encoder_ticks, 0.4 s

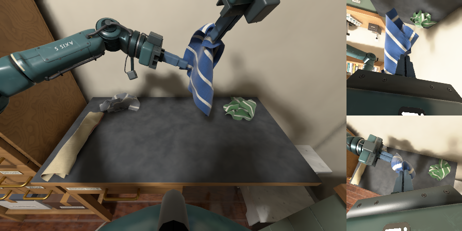R joints 112 39 -68 108 88 -91 44, 466 -98 1217, 59 26 -77, 46 -89 5, 2. L joints 92 32 -81 81 -38 50 -55, 531 -28 1124, 0 -93 -36, 100 1 0, 2. Torso joints 356. Base. Head 0 42. Camera 113 0 1291, 74 0 -67, 0 -100 0
3326,2491,1271,3280,3052,1011,2546,2,3096,2414,1127,2974,1613,2622,1417,2,356,0,0,2048,2049,2527

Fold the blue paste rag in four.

3310,2460,1283,3263,3100,1012,2458,3,3166,2482,1092,3038,1573,2688,1487,3,356,0,0,2048,2048,2527
